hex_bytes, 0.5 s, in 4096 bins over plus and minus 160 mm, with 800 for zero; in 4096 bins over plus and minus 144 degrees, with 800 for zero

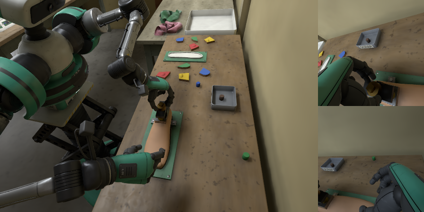R -76 451 286, 18 64 75, 97 0 -23, 33, tips 15 14 124, 15 79 126, 6 44 74, -10 40 66, -21 40 59. L -43 480 490, -1 100 -1, -88 -2 -47, 33, tips 15 -23 124, 24 -71 125, 6 -71 125, -10 -40 66, -21 -39 60. Base. Camera 595, -8 70 71, 99 11 0

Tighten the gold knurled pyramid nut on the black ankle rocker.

800800800800800800A848008008008008008008008008008008008008008008008098108057F97FA65DC7E8027A78018018188018048217F7800800800800800800800800800
